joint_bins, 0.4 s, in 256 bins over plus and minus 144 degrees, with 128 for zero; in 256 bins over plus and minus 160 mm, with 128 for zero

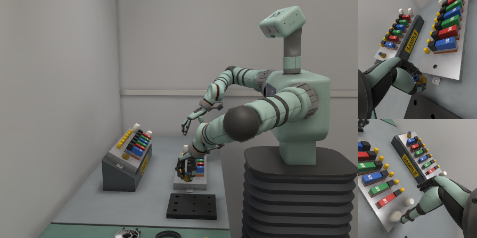R joints 63 82 -67 143 68 -77 94, 377 -201 138, 0 0 -100, 97 26 0, 79, tips 12 -6 104, 17 85 105, 3 85 106. L joints 70 69 -87 130 52 -54 75, 395 141 64, 0 0 -100, -80 60 0, 19, tips 11 -23 104, 18 -55 105, 3 -56 104. Torso joints 310. Base. Camera 344 1320 549, 7 -97 -22, -100 -7 0

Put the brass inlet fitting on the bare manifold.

128 128 128 128 128 128 128 250 128 128 128 128 128 128 128 128 128 131 122 128 129 130 122 133 13 129 125 126 128 130 128 128 129 128 127 128 128 128
